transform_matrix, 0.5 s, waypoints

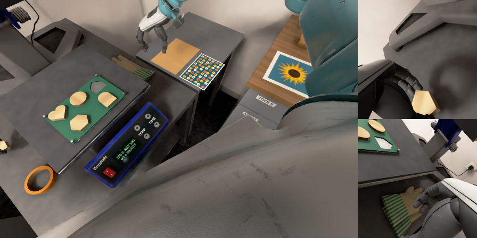R 560 -187 1023, 0 0 -100, 65 76 0, 56, tips 15 11 124, 21 82 126, 4 82 125. L 564 480 866, 2 1 -100, -95 -32 -2, 46, tips 15 -15 124, 21 -76 125, 4 -76 126. Base. Head -30 64. Camera 108 -31 1384, 38 -22 -90, -50 -87 0
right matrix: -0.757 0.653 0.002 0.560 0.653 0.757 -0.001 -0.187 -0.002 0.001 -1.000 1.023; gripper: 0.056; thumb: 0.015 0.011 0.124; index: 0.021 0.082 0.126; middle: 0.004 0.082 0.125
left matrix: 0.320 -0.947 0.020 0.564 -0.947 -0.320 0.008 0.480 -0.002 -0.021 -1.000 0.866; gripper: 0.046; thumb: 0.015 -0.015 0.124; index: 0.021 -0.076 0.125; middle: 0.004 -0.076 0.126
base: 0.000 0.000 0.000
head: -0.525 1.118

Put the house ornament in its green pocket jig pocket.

right matrix: -0.757 0.653 0.003 0.559 0.653 0.757 -0.001 -0.187 -0.003 0.001 -1.000 1.023; thumb: 0.015 0.012 0.124
left matrix: -0.316 -0.949 0.011 0.495 -0.949 0.316 -0.007 0.446 0.003 -0.013 -1.000 0.870; gripper: 0.029; thumb: 0.015 -0.028 0.122; index: 0.021 -0.067 0.124; middle: 0.004 -0.069 0.124
